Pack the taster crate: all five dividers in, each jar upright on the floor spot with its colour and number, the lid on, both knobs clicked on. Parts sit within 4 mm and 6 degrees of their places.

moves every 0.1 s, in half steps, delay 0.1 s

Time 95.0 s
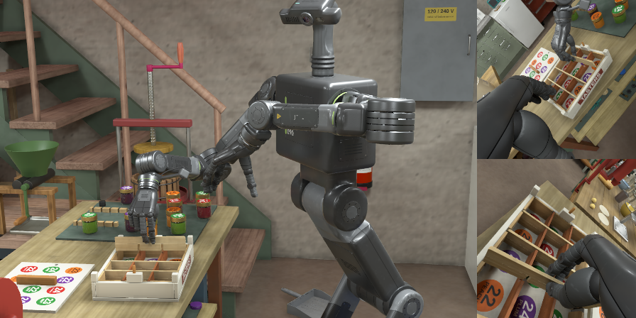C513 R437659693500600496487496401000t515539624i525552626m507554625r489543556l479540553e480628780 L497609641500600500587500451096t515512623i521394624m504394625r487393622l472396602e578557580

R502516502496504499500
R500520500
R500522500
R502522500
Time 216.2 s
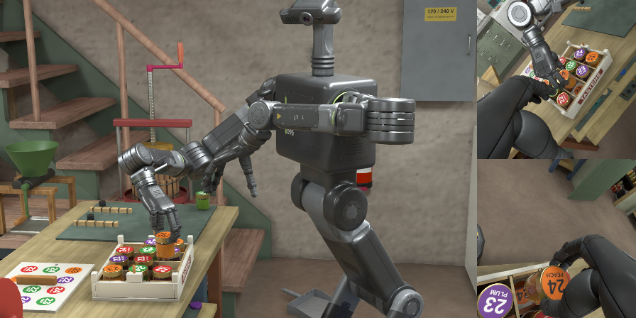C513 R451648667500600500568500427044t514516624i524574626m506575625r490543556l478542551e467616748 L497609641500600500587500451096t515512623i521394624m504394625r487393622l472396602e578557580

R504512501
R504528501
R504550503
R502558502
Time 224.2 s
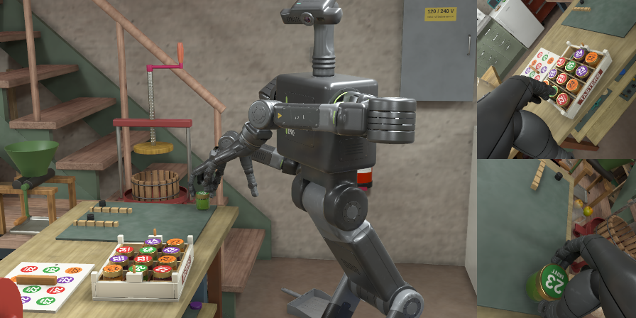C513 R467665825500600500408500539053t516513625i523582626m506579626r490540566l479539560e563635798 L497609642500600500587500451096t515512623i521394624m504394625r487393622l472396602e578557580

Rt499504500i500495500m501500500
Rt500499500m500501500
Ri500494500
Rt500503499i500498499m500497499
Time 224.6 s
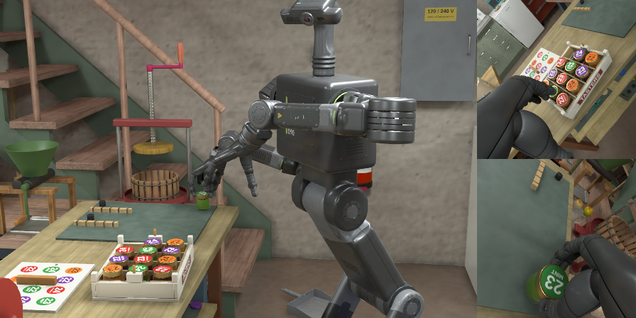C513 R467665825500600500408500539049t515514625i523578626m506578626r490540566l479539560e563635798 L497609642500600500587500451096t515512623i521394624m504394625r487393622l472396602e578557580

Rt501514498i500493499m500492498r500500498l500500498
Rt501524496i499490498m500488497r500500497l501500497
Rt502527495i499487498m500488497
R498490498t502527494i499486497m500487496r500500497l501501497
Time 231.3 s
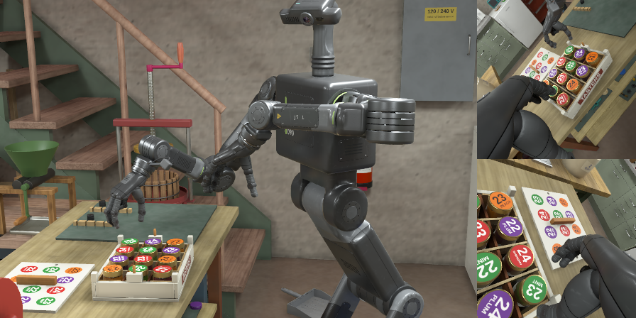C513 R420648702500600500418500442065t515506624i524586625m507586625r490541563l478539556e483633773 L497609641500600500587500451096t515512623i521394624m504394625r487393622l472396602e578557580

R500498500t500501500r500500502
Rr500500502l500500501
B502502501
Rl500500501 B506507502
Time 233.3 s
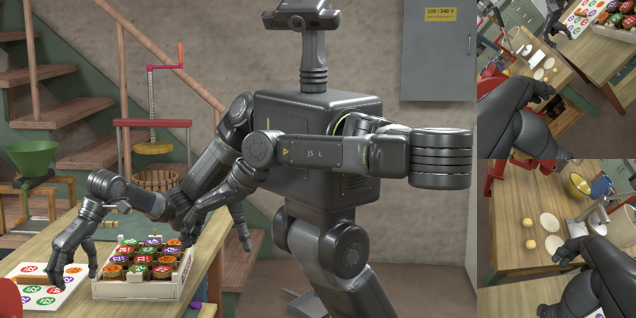C513 R407648598500600501427501432064t515507624i524586625m507586625r490541566l479539560e460633680 L490610548500600500593500463096t515512623i521394624m504394625r487393622l472396602e579557501

B515517505
B508510503
hold
hold
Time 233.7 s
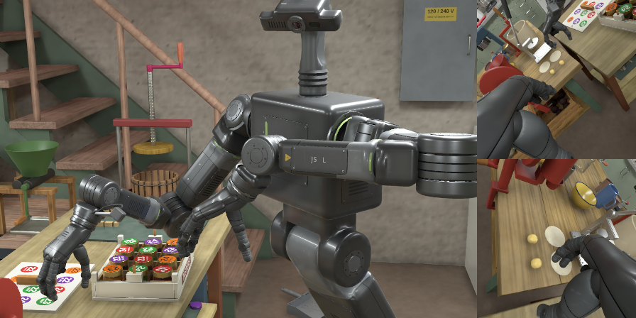C513 R406648588501600501428501431064t515507624i524586625m507586625r490541566l479539560e457633668 L490610539500600500593500464096t515512623i521394624m504394625r487393622l472396602e579557490

hold
hold
hold
hold
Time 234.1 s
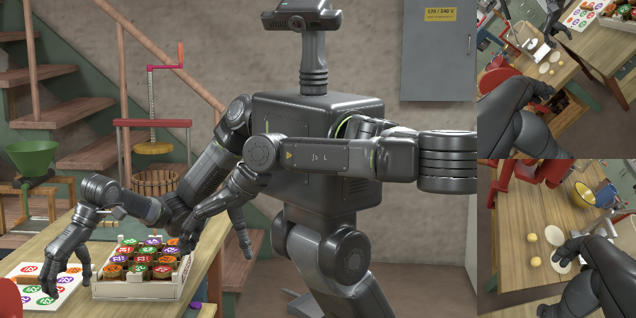C513 R406648589500600500428500431064t515507624i524586625m507586625r490541566l479539560e457633667 L490609540500600500593500464096t515512623i521394624m504394625r487393622l472396602e580557491

hold
hold
hold
R491498519500510500500t500504500i500496500m500496500
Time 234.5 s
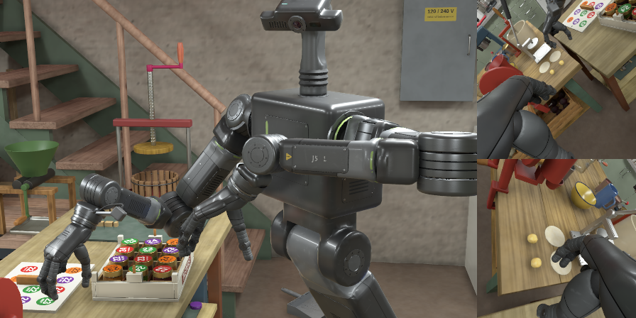C513 R406648588500600500428501431064t515507624i524586625m507586625r490541566l479539560e457633667 L490609539500600500593500464096t515512623i521394624m504394625r487393622l472396602e580557490

R480498537498524500500t500510500i500490500m500490500
R468498560498538500500t500512500i500488500m500488500
R463498571498548498500t500511500i500488500m500488500
R460500577498556498500t500509500i500495500m500495500
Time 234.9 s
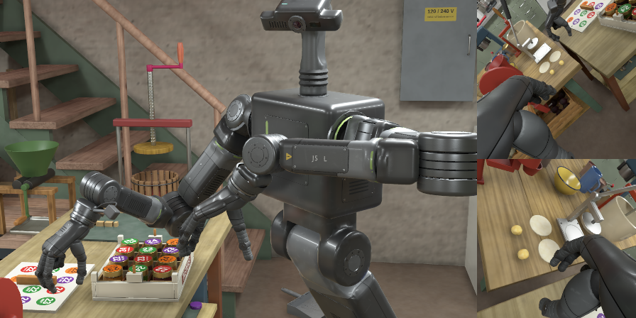C513 R401648597501600499416500446044t515517624i524576626m507576625r490541566l479539560e459633670 L490609539500600500593500464096t515512623i521394624m504394625r487393622l472396602e580557490

R460500577498558500500t500502500i500496500m500496500
R462498575498558500500t500503500i500498500
R463498571498558500500i500497500m500498500
R463500569498558500500t501510498i499493499m499494499r500500498l500501498
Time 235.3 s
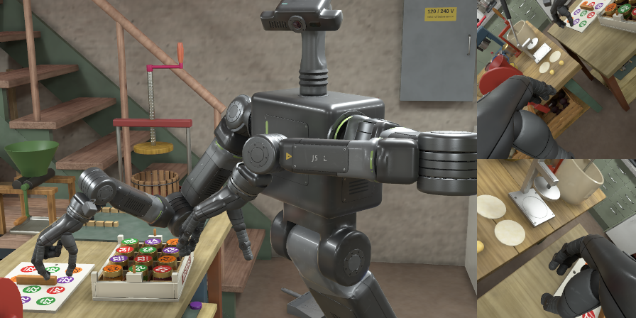C513 R393648612501600497401501484034t515522625i524571626m507571625r490541566l479539560e461635673 L490609540500600500593500464096t515512623i521394624m504394625r487393622l472396602e580557490

R463500567498560502500t500502500i500499500m500499500r500499500l501500500
R465498567498560502500t500499500i500501500
R465498565498558502500t499496501r500500501l500500501
R465498565498558500500
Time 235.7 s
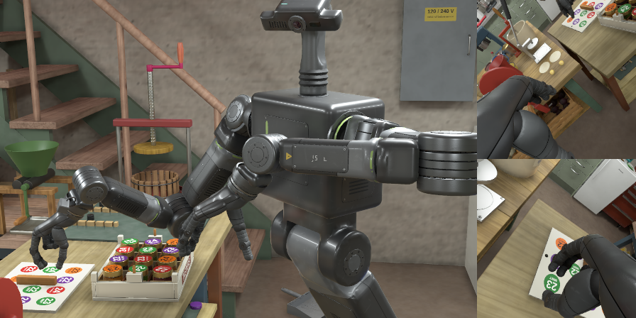C513 R385648626499600494404500527029t515525624i524569625m507569625r490540566l479539559e461635671 L490609539500600500593500464096t515512623i521394624m504394625r487393622l472396602e580557490

R465498565498558502500
R465498565498558502500
R465498565500560502500
R465498565500560502500e474480486
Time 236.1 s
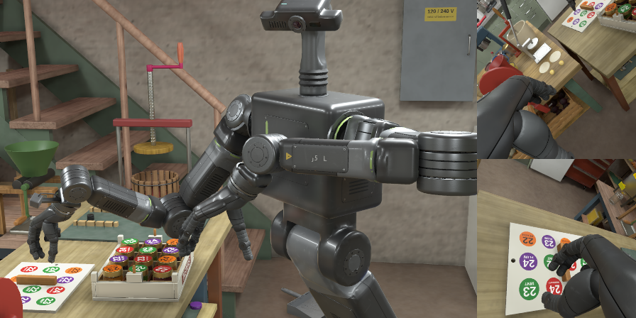C513 R378649639496600493423501563031t515524625i524570625m507569625r490540566l478539560e459634668 L490609540500600500593500464096t515512623i521394624m504394625r487393622l472396602e580557490

R465500565500558502500
R465506569499558504500
R465512567499558504500
R465526565500558502500
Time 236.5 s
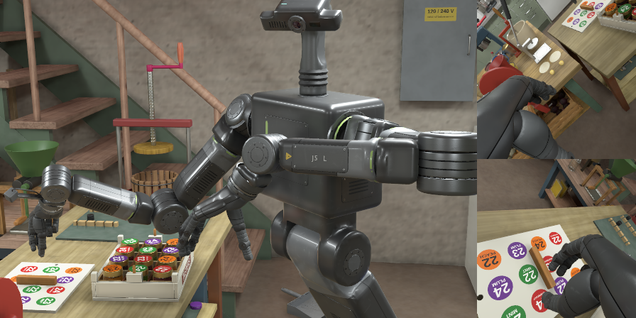C513 R370650653492600495456500590031t515524625i524570625m507569625r490540566l478539560e453629664 L490609540500600500593500464096t515512623i521394624m504394625r487393622l472396602e580557490

R468538562500558502500
R474552549499554504500
R483560534501550504500
R491556519502540502500
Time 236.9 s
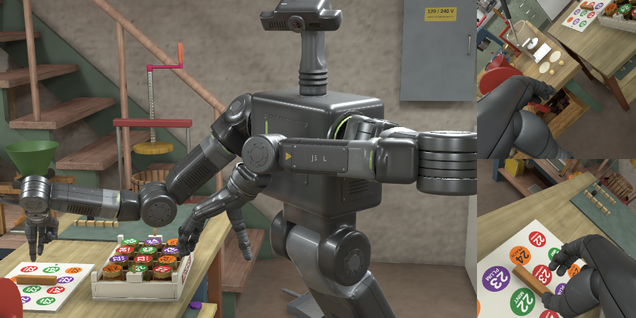C513 R364659664489599499494501600031t515524625i524570625m507569625r490540566l478539560e447623660 L490609540500600500593500464096t515512623i521394624m504394625r487393622l472396602e580557490

R498544510500528502500
R502524502500514502500
R502508500
hold
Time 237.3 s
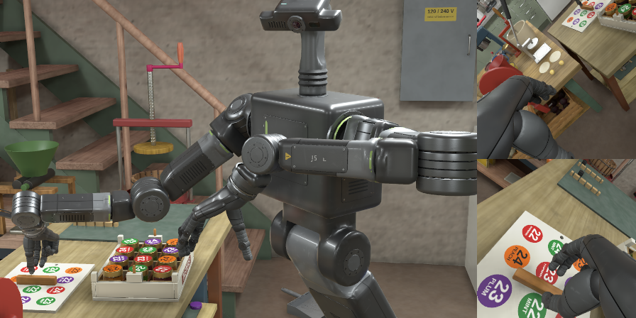C513 R363667666488599501512500599031t515524625i524570625m507569625r490540566l478539560e444618656 L490609540500600500593500464096t515512623i521394624m504394625r487393622l472396602e580557490

R502498502500500500500
hold
R502504500
R502514500
R502526500
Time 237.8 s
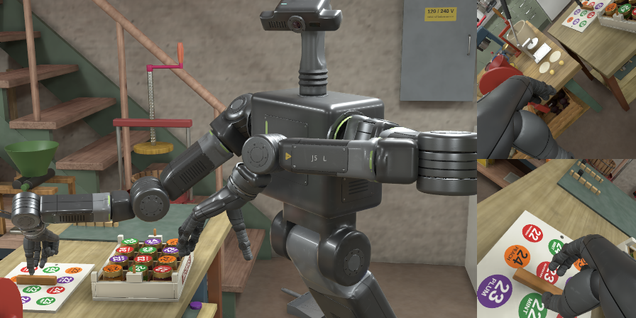C513 R363668666488599501512500599031t515524625i524570625m507569625r490540566l478539560e443618656 L490609539500600500593500464096t515512623i521394624m504394625r487393622l472396602e580557490

R502534500
R502532500
R502524500
R502512502
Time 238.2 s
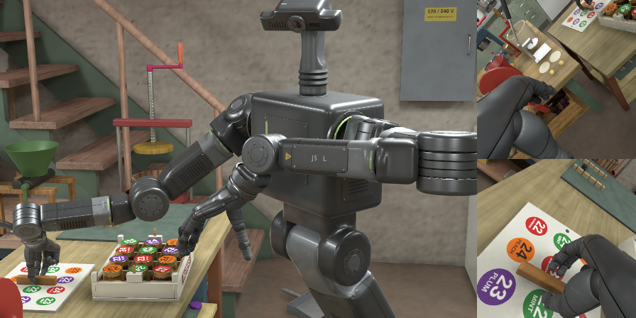C513 R363675666488599501512500599031t515524625i524570625m507569625r490540566l478539560e443618655 L490609539500600500593500464096t515512623i521394624m504394625r487393622l472396602e580557490

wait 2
R502498500
hold
Rt500504500i500497500m500498500
Rt500506500i500495500m500495500
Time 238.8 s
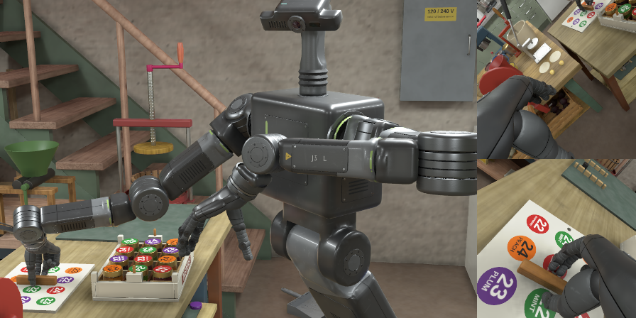C513 R363676666488599501512500599031t515524625i524570625m507569625r490540566l478539560e443617655 L490609539500600500593500464096t515512623i521394624m504394625r487393622l472396602e580557490

Rt500506500i500495500
Rt500506500i500495500m500495500
Rt500505500i500495500m500495500
Rt500505500i500495500m500495500
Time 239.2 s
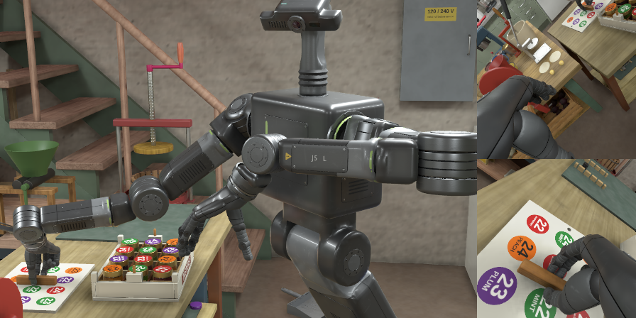C513 R363676666488599501512500599018t515531625i524564625m507564625r490540566l478539560e443617655 L490609540500600500593500464096t515512623i521394624m504394625r487393622l472396602e580557490

Rt500500499i500495500m500495500
Rm500498500
Rt500508498i499496499m499497499r500500499l501500499
Rt501516495i499495497m499495497r500500497l501500497
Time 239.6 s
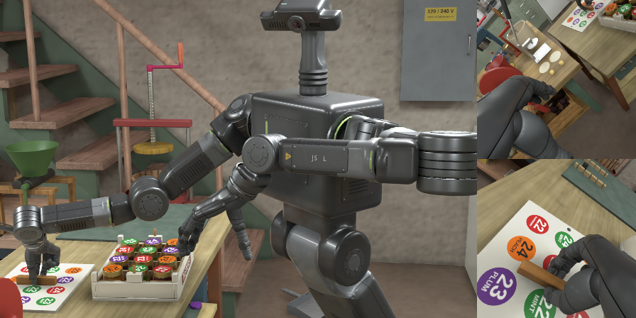C513 R363676666488599501512500599014t515531624i524559626m507560626r490540566l478539560e443617655 L490609540500600500593500464096t515512623i521394624m504394625r487393622l472396602e580557490

R502494500t502522493i498493496m499493496
R502478502i499492497r500500497
R502456502t502518494r500500497l501500498
R500426502m500492496l501501498
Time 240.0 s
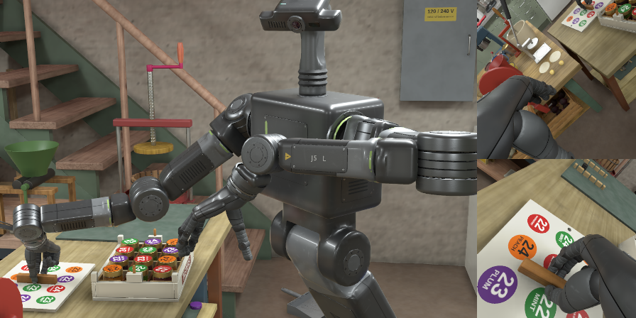C513 R363674666488599501512500599011t515535624i524561625m506560625r490540563l479539557e443618655 L490609540500600500593500464096t515512623i521394624m504394625r487393622l472396602e580557490

R502406502i498490497m500491496r500500497l501501498
R502404502500494500500r500500497l500500498
R504414501500486500500
R508440501500472500500r500501497l500500498
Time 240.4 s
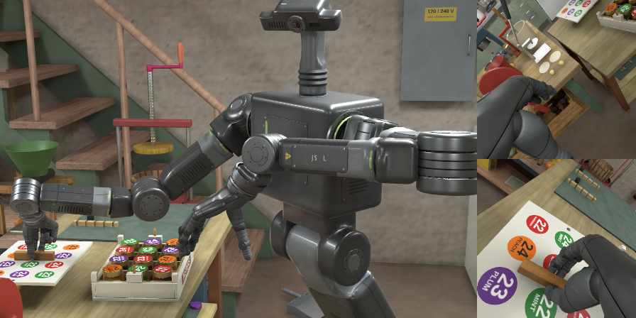C513 R363656666488599501509500600011t515534624i524560625m507560625r490540560l479540554e443618657 L490609540500600500593500464096t515512623i521394624m504394625r487393622l472396602e580557490

R512460502500460500500e524530542
R517476505500452500500
R521480505500450500500r500501498l500501499
R524482504500450500500
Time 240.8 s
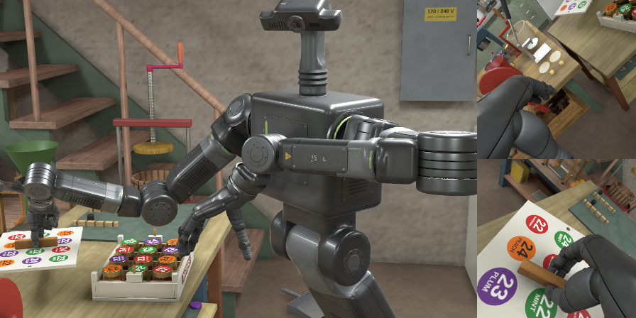C513 R365649667488599497480500598011t515534624i524560625m507560625r490541558l479540552e447624664 L490609540500600500593500464096t515512623i521394624m504394625r487393622l472396602e580557490

R524484504500450500500
R523486506500448500500r499501499l500501499
R525488506500450500500
R526488504500450500500
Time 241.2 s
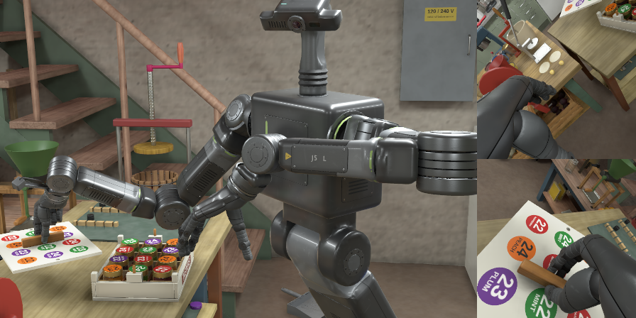C513 R370647667490599493447500585011t515534624i524560625m507560625r490542556l478541551e455630675 L490609540500600500593500464096t515512623i521394624m504394625r487393622l472396602e580557490

R526488504500450500500
R525490506500450500500
R525492506498450500500e533502560
R526492504498450500500
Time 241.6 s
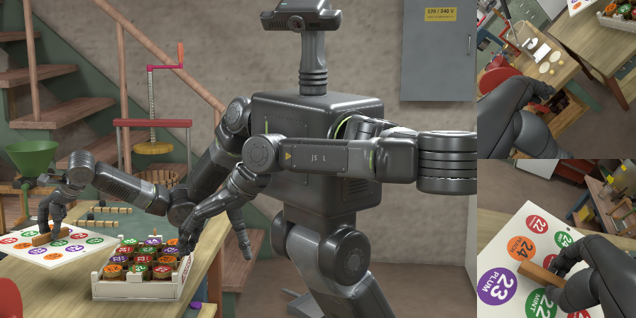C513 R375646668493599491420500560011t515534624i524560625m507560625r489542556l478542551e462633685 L490609540500600500593500464096t515512623i521394624m504394625r487393622l472396602e580557490

R526492504500450500500
R526492504500450502500
R528492504500450500500
R528492504500450500500
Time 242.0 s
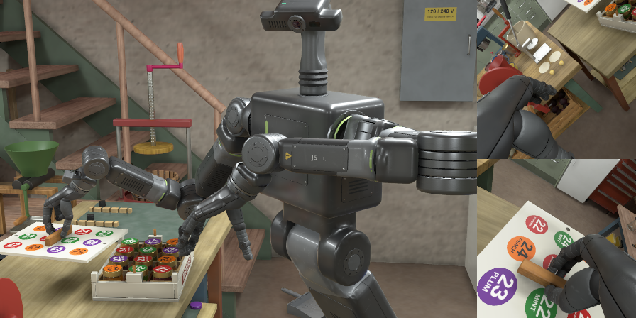C513 R380645669497599488404500528011t515534624i524560625m507560625r489542556l478542551e469632696 L490609540500600500593500464096t515512623i521394624m504394625r487393622l472396602e580557490

R528494504500450500500
R528494504498450500500
R530494503498450500500
R532494503500450500500
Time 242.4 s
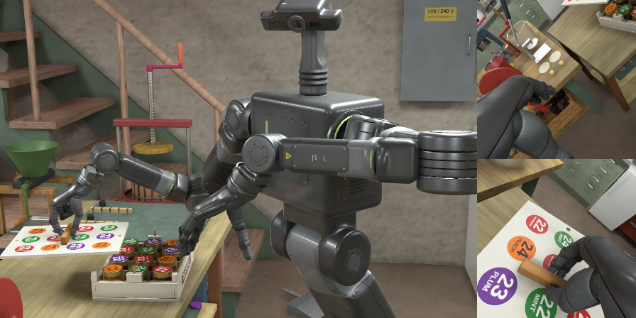C513 R386644670501599488400501492011t515534624i524560625m507560625r489542556l478542551e474630705 L490609540500600500593500464096t515512623i521394624m504394625r487393622l472396602e580557490

R532494503500450500500
R532494503500450500500
R534496503500450500500
R536496504500450500500
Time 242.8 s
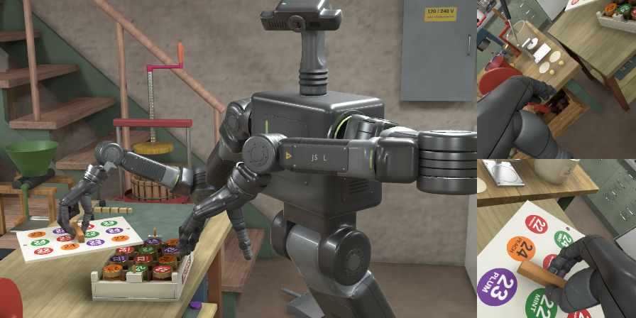C513 R393644670505599489409500458011t515534624i524560625m507560625r489542556l478542551e477627712 L490609540500600500593500464096t515512623i521394624m504394625r487393622l472396602e580557490

R538496504500450500500
R540496504500450500500
R544496505500450498500
R548496505500450498500
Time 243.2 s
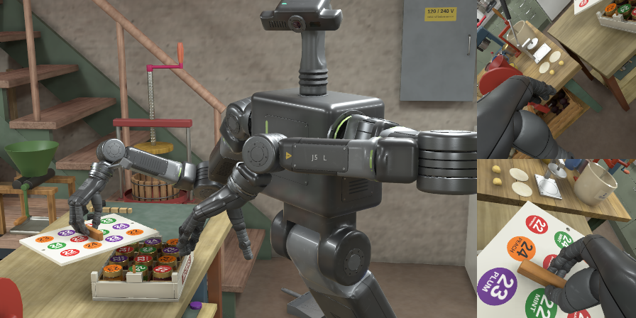C513 R401644672509599492430500429011t515534624i524560625m507560625r489542556l478542551e479624717 L490609540500600500593500464096t515512623i521394624m504394625r487393622l472396602e580557490

R552498506500450500500
R558498505500450500500t503517494r500501500
R568496507500450500500
R580498508500452498500
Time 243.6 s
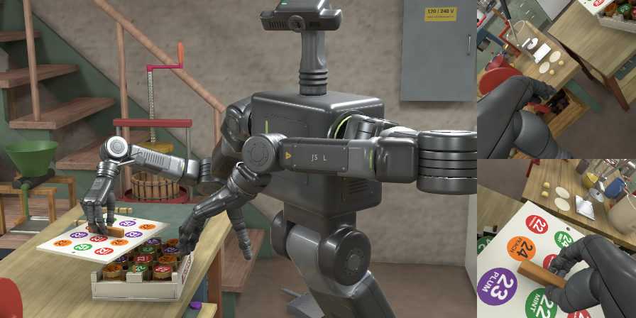C513 R412644673511599496460500409011t515534624i524560625m507560625r490543556l478542551e482622720 L490609540500600500593500464096t515512623i521394624m504394625r487393622l472396602e580557490

R590500510500454498500
R590506510500464498500
R580512508500474500500
R556520505500486500500
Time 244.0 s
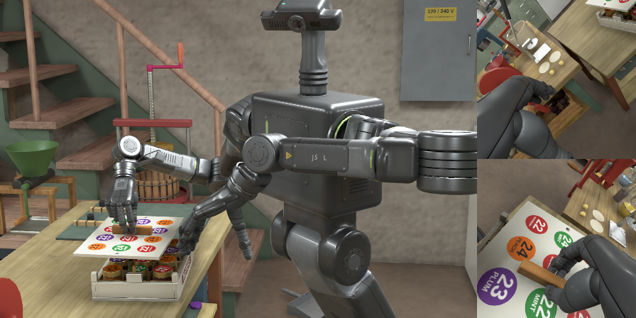C513 R430645676512599499487500401011t515534624i524560625m507560625r490543556l478542551e490622723 L490609540500600500593500464096t515512623i521394624m504394625r487393622l472396602e580557490

R532522503500492498500
R512514500
R502504498
hold
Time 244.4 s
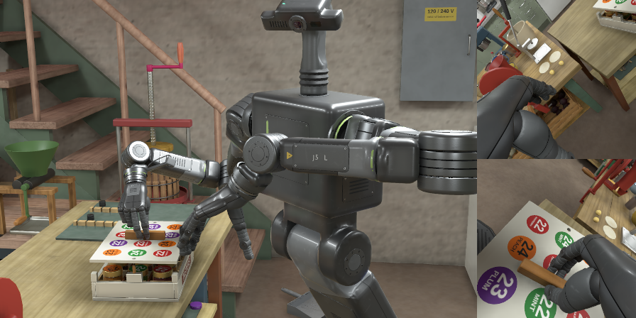C513 R436649676512599499493500400011t515534624i524560625m507560625r490543556l478542551e497623723 L490609540500600500593500464096t515512623i521394624m504394625r487393622l472396602e580557490

R500498498
hold
Rt502516495i498490496l501499502
hold
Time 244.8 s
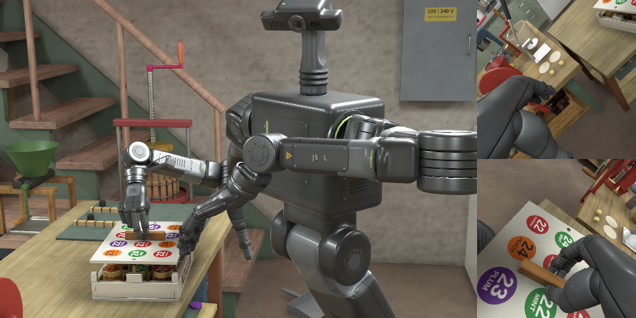C513 R436649676513599499493500400011t515534624i524560625m507560625r490543556l478542551e497623723 L490609540500600500593500464096t515512623i521394624m504394625r487393622l472396602e580557490

hold
Rt502517494l501499501
Ri499491497
Rt502518494l501499501
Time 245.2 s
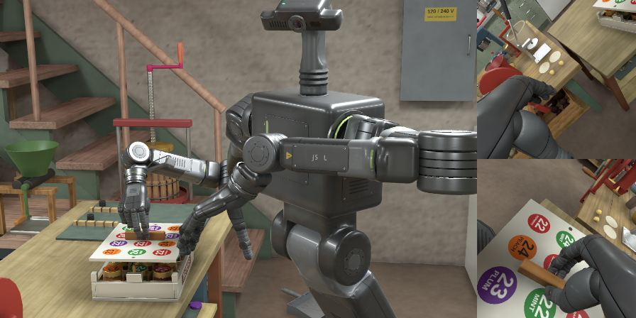C513 R436649676513599499493500400011t515533624i523559625m507559625r490543556l479540553e497623723 L490609540500600500593500464096t515512623i521394624m504394625r487393622l472396602e580557490

hold
hold
hold
hold
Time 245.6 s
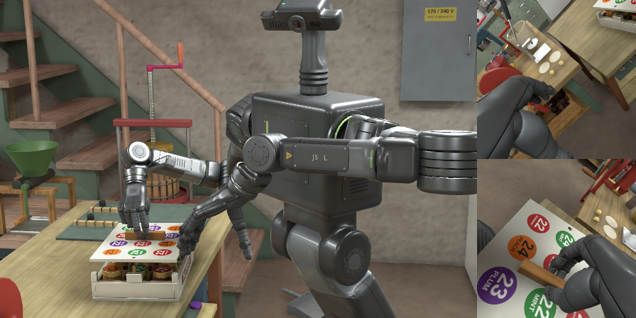C513 R436649676513599499493500400011t515533624i524559625m507560625r490543556l479540553e497623723 L490609540500600500593500464096t515512623i521394624m504394625r487393622l472396602e580557490

hold
hold
R499498496
hold
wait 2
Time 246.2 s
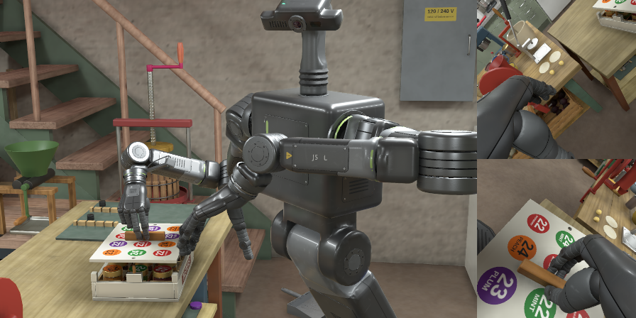C513 R436649676513599499493500400011t515533624i524559625m507560625r490543556l479540553e497623723 L490609540500600500593500464096t515512623i521394624m504394625r487393622l472396602e580557490

R498502498502500500500
R498506498504498501500
R499510496
R499510496502500498500
R500512498
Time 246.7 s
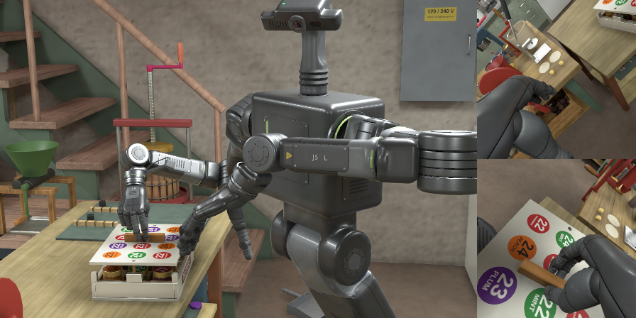C513 R435651676512599501494502400011t515533624i524559625m507560625r490543556l479540553e497623723 L490609540500600500593500464096t515512623i521394624m504394625r487393622l472396602e580557490

R500514500
R500518498
R500518498
R500512498
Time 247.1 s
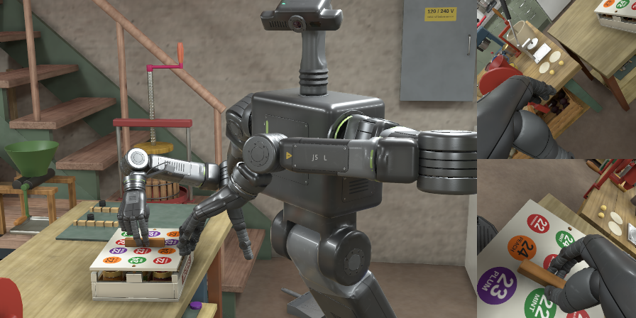C513 R435655676513599502493503400011t515533624i524559625m507560625r490543556l479540553e497624723 L490609540500600500593500464096t515512623i521394624m504394625r487393622l472396602e580557490

R500508498
hold
hold
Rt501514496i499493498m500494497l500499501
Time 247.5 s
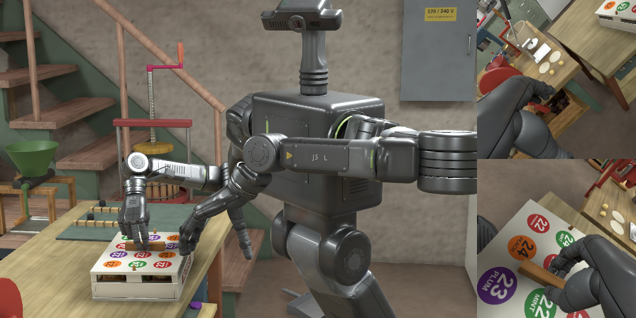C513 R435657676513599502493502400012t515533625i524560625m507560625r490543556l478539554e498625722 L490609540500600500593500464096t515512623i521394624m504394625r487393622l472396602e580557490

Rt500505499i500498499m500498499
Rt500499500i500501500m500501500l500501500
R500496500t500499500i500501500m500501500l500501500
R500488498t500498500i500502500m500502500
R500480498t500498500i500502500m500502500
R498470498t500494500i500506500m500506500r500499501l501500501
R500464498t500490500i500511500m500511500r500500503l501499502
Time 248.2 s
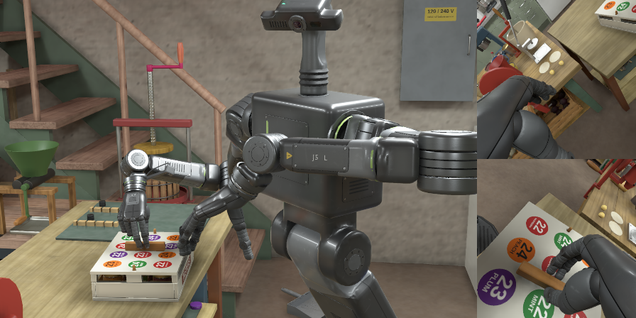C513 R436654676513599502493503400017t515530625i524562625m507562625r490543556l478540553e497624723 L490609540500600500593500464096t515512623i521394624m504394625r487393622l472396602e580557490

R500466498r500499504l501498503
R500474500r501497505
R498486498m499502500r500498506l500500502
R498494498l501500502
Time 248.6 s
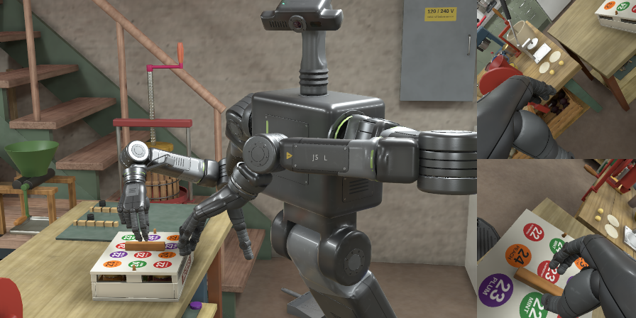C513 R436648676513599502493503400037t515521625i524573625m507573625r490541561l479538556e496623724 L490609540500600500593500464096t515512623i521394624m504394625r487393622l472396602e580557490

hold
Rr500500502l501500502
hold
B499499500
Rl500501501 B494495502
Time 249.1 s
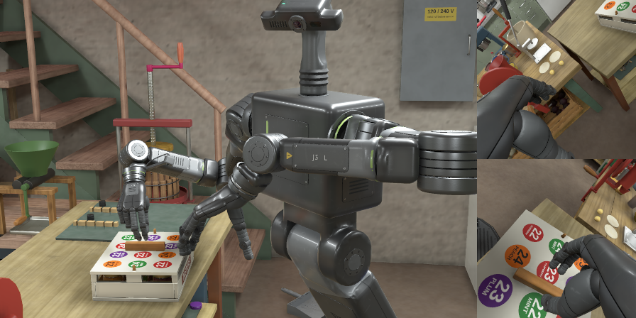C513 R436648676513599502493503400037t515521625i524573625m506573625r490540566l479538559e496622724 L490609540500600500593500464096t515512623i521394624m504394625r487393622l472396602e580557490

B488489504
B481482506
B475477507
B470472509
